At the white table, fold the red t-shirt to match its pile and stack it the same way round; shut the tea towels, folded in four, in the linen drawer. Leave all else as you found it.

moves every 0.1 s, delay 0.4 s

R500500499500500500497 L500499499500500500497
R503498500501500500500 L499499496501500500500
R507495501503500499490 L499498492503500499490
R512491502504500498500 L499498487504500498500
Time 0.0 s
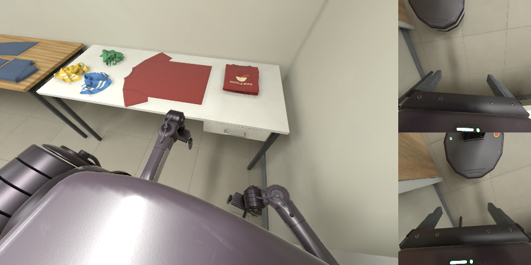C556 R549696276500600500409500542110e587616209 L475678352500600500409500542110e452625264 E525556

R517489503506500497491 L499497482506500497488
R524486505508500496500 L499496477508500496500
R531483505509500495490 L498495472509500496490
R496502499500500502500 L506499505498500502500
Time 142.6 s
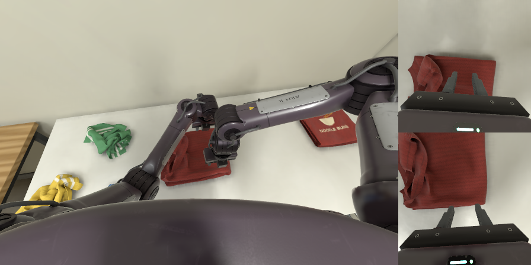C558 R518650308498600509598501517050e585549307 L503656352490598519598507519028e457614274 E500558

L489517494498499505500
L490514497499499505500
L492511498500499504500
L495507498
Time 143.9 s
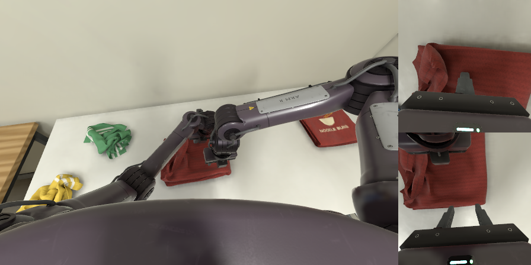C558 R518650308498600509598501517050e585549307 L495672344472595509594526520000e453614275 E500558

L478502496
L475501496500500499500
L473501496500500497500
L474502496501501495500
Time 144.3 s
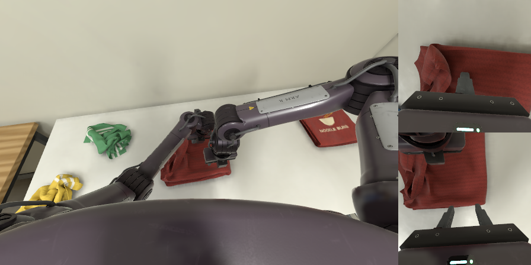C558 R518650308498600509598501517050e585549307 L492673344472596509594526520000e451615273 E500558

L475502497501501493500
L475501497501501492500
L475501498502501492500
L475501498502501492500
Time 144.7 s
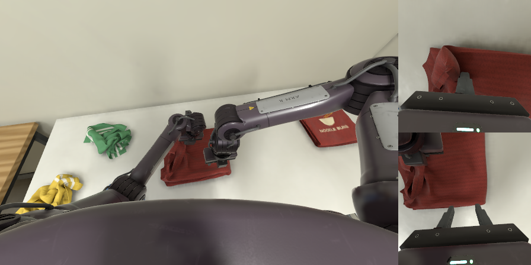C558 R518650308498600509598501517050e585549307 L481673343474596509595524520000e446618268 E500558

L475501497501501492500
L475501497501501493500
L475501497502501493500e493499491
L475500498502501493500
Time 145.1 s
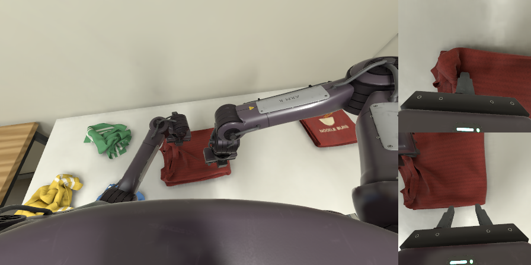C558 R518650308498600509598501517050e586549307 L470674342485598512597512519000e440620260 E500558

L476498498501501493500
L477494498501501494500
L481486499e521501501
L486480500e531499504
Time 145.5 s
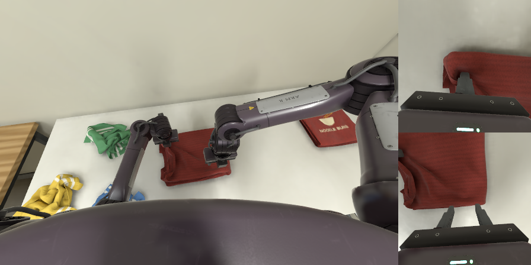C558 R518650308498600509598501517050e586550307 L459675341497599514598500518000e437622254 E500558

L494476501500500503500e530498505
L499473502501500505500e524498504
L502472502501499505500e518498504
L504473502501499504510e512497503
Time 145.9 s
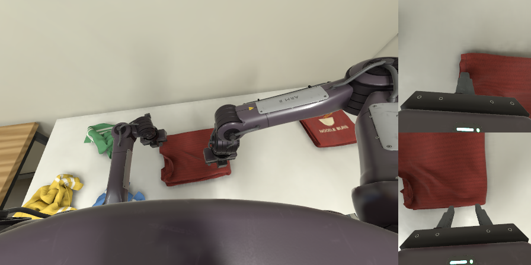C558 R518650308498600509598500517050e586550307 L449673341506599516598492516000e442623252 E500558

L510478504501499504507e504498503
L517484505501499503509e498500503
L522490505e496500504
L525495505501500501514
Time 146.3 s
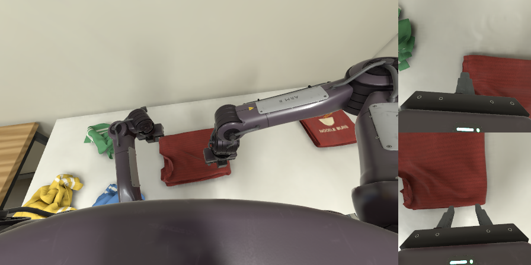C558 R518650308498600509598501517050e585550307 L448662342501599517599496517000e454622253 E500558

L526497505
L526497505501500500505
L526497505
L525497505501500500505
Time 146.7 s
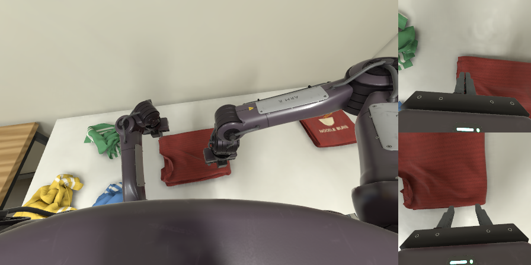C558 R518650308498600509598501517050e586550307 L455655344497598518598500518005e455621254 E500558

L525497506
L526497505501500500505
L526497505
L526497505502501499506
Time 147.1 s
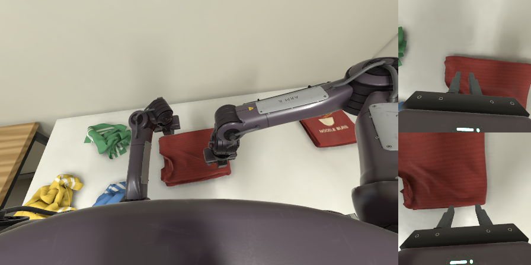C558 R518650308498600509598501517050e585550307 L466654347496598519598501518019e454621256 E500558

L526497506
L525497505501500500505
L526496505
L526497505501500500505
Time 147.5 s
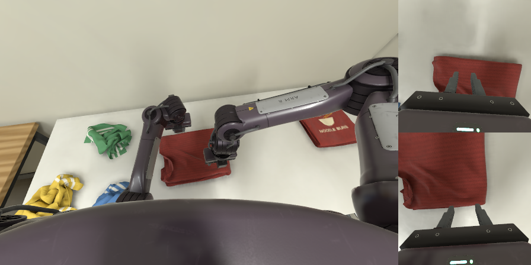C558 R518650308498600509598501517050e585550307 L477653349495598520598501518029e453620261 E500558

L526497505
L525497505501500500503
L522497504
L517497503501500500500
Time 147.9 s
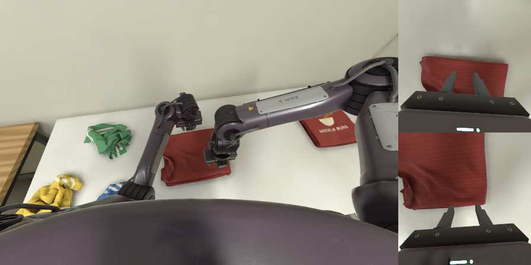C558 R518650308498600509598501517050e585550307 L489652352496598522598501517040e454618267 E500558

L513497502
L509498502501500499500
hold
L500499499500500500503
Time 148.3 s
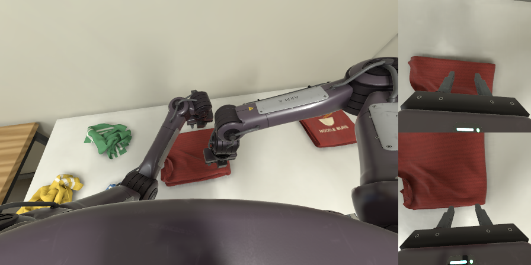C558 R518650308498600509598501517050e585550307 L500651355495597523598501517048e456614272 E500558

hold
hold
hold
L499499499501500500503
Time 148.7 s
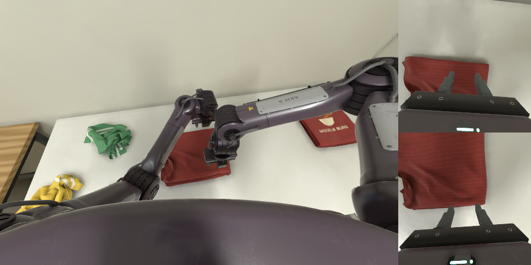C558 R518650308498600509598501518050e585550307 L504650356495597523598500518048e457613275 E500558

hold
hold
R495501499500500501496
R491503500499500503488
R486506500498500505500
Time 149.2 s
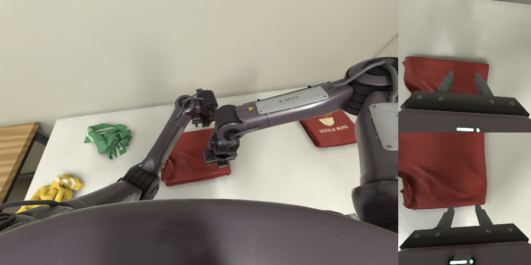C558 R518650308498600509598501517050e585550307 L504650356495597524598500518051e457613275 E500558

R481508500497500507475
R476509501496499510500
R473510501495499511486
R472511501495500511500
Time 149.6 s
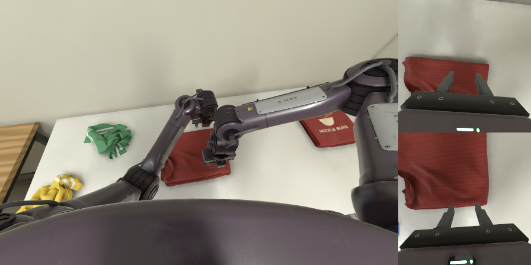C558 R516651308496600508598503518050e585551307 L504650356495597524598500518051e457613275 E500558

R471512501496500512487
R471512500496499512500
R473513500496499511500
R475517499497500509500
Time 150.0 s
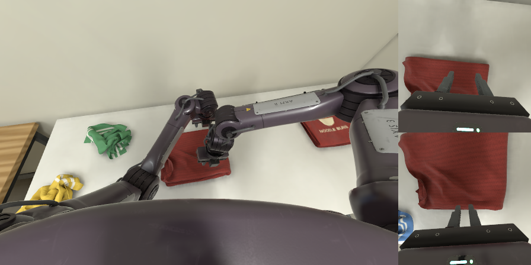C558 R506655309482598502597517518013e586556307 L504650356495597524598500518051e457613275 E500558

R478520498498500506500
R482519496499500504500e487514501
R486516497500500503500e489510501
R490512497
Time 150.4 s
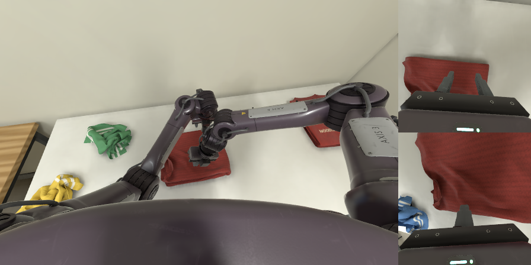C558 R494661309466594495592535517000e585564306 L504650356495597524598500518051e457613275 E500558

R494509497500500501500
R497504499
hold
hold
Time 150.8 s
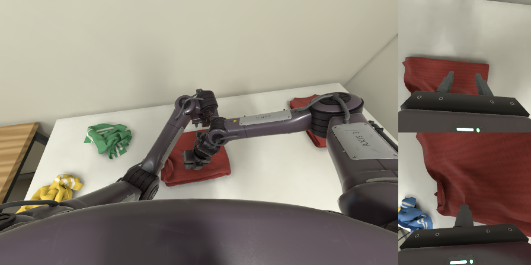C558 R486670309459591493590542516000e580570306 L504650356495597524598500518051e457613275 E500558

hold
hold
hold
hold
R496500498 L497499498
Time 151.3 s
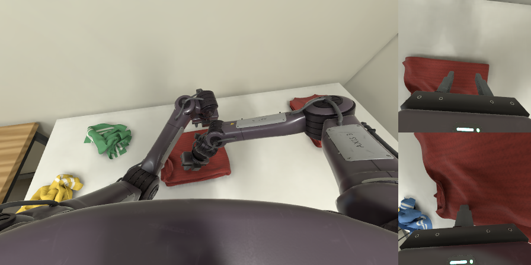C558 R484672308458591493589542516000e578572306 L504650356495597524598500518051e457613275 E500558

R492500497 L493499498
R488501497 L489500497
R485501496 L486500496499500500500
R482502495 L482499496
R478502494 L480499496
R477501495 L479500495
R477501494 L478499495499500499500
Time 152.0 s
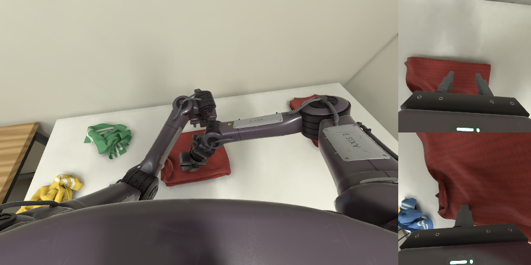C558 R481672308458591493589542516000e575573306 L502650356495597524598500518051e456614273 E500558

R478502494 L479499495
R478502494501500499500 L480499495
R478500494 L479499495
R478499494 L479500495
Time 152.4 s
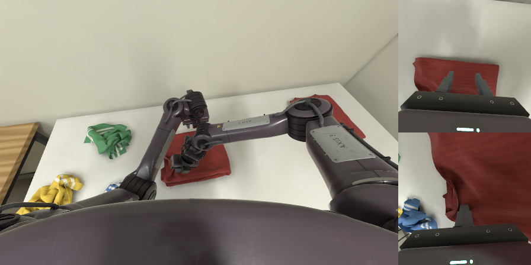C558 R473673306458591492589542516000e568576307 L494650354495597523598500518051e455616269 E500558

R480495495500500501500 L479499496499500501500
R483489495500500502500 L479499496
R489483496500501502500 L480499495
R495478497499500502500 L480499495500500500500
